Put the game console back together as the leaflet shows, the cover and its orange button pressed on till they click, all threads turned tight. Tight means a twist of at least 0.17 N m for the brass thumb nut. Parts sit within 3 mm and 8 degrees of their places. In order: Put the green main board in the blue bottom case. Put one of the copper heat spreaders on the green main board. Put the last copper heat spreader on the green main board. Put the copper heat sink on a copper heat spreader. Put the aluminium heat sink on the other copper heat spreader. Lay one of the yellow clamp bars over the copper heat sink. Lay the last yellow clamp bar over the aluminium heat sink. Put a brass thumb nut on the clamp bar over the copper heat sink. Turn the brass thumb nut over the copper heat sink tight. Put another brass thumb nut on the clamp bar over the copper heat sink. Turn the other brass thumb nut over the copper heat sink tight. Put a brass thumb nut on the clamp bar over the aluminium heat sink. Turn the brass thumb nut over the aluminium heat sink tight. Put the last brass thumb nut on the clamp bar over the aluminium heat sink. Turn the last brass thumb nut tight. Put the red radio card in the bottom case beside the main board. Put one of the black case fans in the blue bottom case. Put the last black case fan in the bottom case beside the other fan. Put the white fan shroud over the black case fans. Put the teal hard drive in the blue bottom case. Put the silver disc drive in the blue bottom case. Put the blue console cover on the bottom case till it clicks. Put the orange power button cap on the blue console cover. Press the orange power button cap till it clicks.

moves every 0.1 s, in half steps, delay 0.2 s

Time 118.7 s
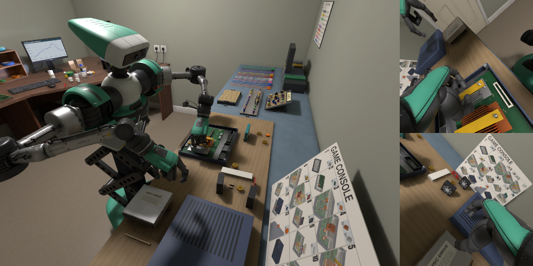C534 R475623369499600501599501485065t515509625i523590625m507588625r490540566l478539559e370585348 L494647445503600502534497594009t518470606i518437608m506456565r490459558l478459553e495592549

R598514527498574499500t500502500i500495500m500495500e663508511 L508446530500478500500t499500500m500501504r500500502
R596516526498574499500t500502500i500495500m500497500e659504529 L513444549499470502500r500500502l500500502
R597514525498574499500t500505499m500497499e657504549 L522452573497460501500r500500502
R598516527497574501500t500501500i500498500m500499500e651506566 L526460590497452501500r500500502l501500501
R599516528497572501500e644506583 L529472601499446502500r500500502
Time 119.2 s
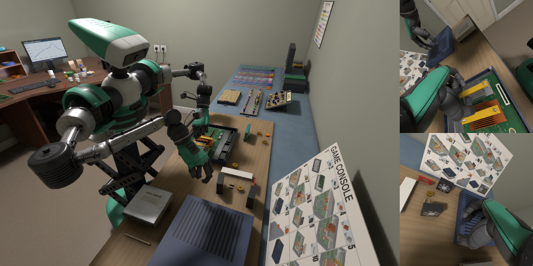C534 R498626375500600501576501435040t515520625i523575625m507574625r490540566l478539559e409588347 L496637450503600502522497597014t517473606i517433608m506457573r490459563l478460557e492587557

R599518528497570501500e632506599 L530478603499442502500l501501501
R596524526498562499500e615506608 L530480603499442502500r500500501
R588532524498550499500 L530480603499444502500
R570540518498532499500 L530482603500446500500
R550546513498516499500 L529482601498448499500
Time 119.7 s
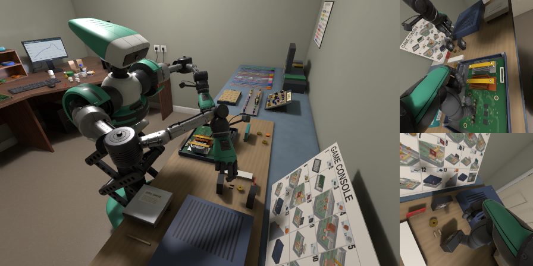C534 R526632383500600501516501401036t515521625i523573625m507573625r490540566l478539559e445589370 L504628477501600501471499596013t517473606i517433608m506457574r490459565l479461559e473585580

R529546506 L528482598498454499500
R513542501 L527482595500462500500
R503526499 L525484584502476501500
L521488571502488501500
L516490556e467506508
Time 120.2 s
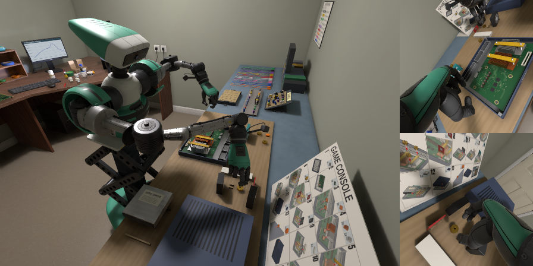C534 R538643386500600500501500400036t515521625i523573625m507573625r490540566l478539559e456593386 L511623503501600499433501574013t517473606i517433608m506457574r490459566l479461560e450585592

L511492544e475510506
L506494525
hold
hold
hold
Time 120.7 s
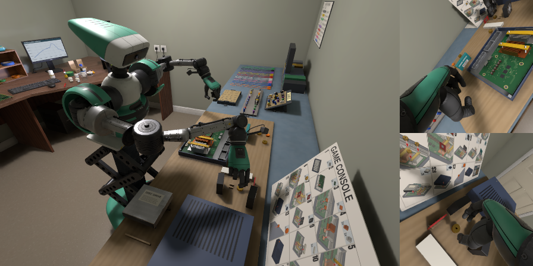C534 R538644386500600500501500400036t515521625i523573625m507573625r490540566l478539559e455594386 L515621516501600499429501570013t517473606i517433608m506457574r490459566l479461560e441587594

R501500498 L500500500
R504504498
R504508498
R501510498
R500512500
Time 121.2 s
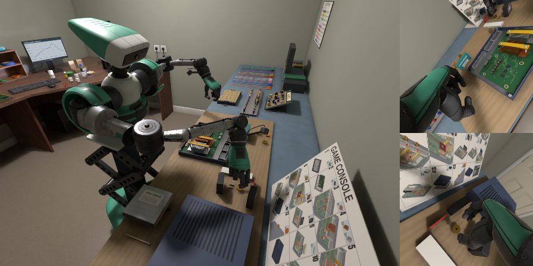C534 R538644386500600500501500400036t515521625i523573625m507573625r490540566l478539559e456594387 L515621516500600500429500570013t517473606i517433608m506457574r490459566l479461560e441587594

R500512500
R500512500
R498510499
R499510502
R500510500
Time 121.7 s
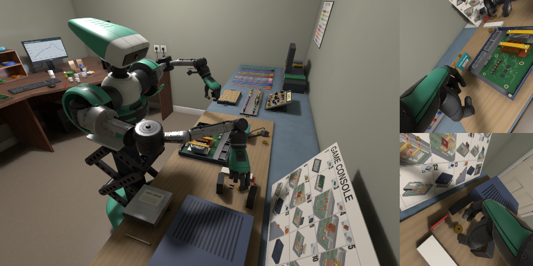C534 R539647385500600500501500400036t515521625i523573625m507573625r490540566l478539559e456595387 L515621516500600500429500570013t517473606i517433608m506457574r490459566l479461560e441587594

R500512500
R500512500
R500510500
R500510500
R498510499
